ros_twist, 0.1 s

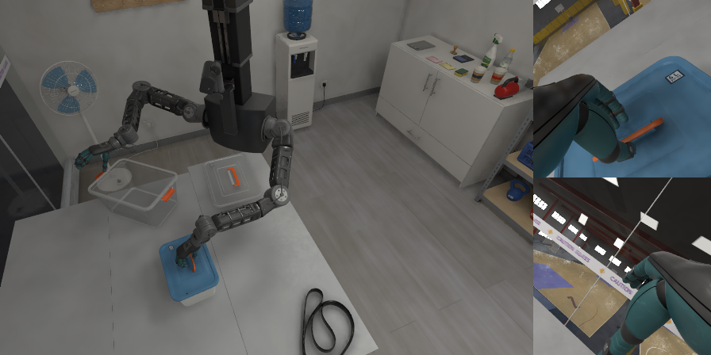R 544 -493 1191, 60 -30 -74, 67 -30 67, 96, tips 15 -12 123, 21 106 124, 4 106 125, -13 107 122. L 668 39 924, -3 -3 -100, -73 69 0, 29, tips 15 -25 125, 21 -70 125, 4 -69 125, -13 -68 121. Base. Camera 1238 679 2159, -66 -29 -70, -38 93 -3

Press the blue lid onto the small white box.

right_twist: {linear: {x: 0.000, y: 0.000, z: 0.000}, angular: {x: 0.00, y: 0.00, z: 0.00}}
right_gripper: {position: 0.096}
right_thumb: {thumb_x: 0.000, thumb_y: 0.000, thumb_z: 0.000}
right_index: {index_x: 0.000, index_y: 0.000, index_z: 0.000}
right_middle: {middle_x: 0.000, middle_y: 0.000, middle_z: 0.000}
right_ring: {ring_x: 0.000, ring_y: 0.000, ring_z: 0.000}
left_twist: {linear: {x: 0.000, y: 0.000, z: 0.000}, angular: {x: 0.00, y: 0.00, z: 0.00}}
left_gripper: {position: 0.020}
left_thumb: {thumb_x: -0.001, thumb_y: -0.028, thumb_z: 0.000}
left_index: {index_x: 0.000, index_y: 0.000, index_z: 0.000}
left_middle: {middle_x: 0.000, middle_y: 0.011, middle_z: 0.000}
left_ring: {ring_x: 0.000, ring_y: 0.011, ring_z: 0.000}
cmd_vel: {linear: {x: 0.000, y: 0.000}, angular: {z: 0.00}}
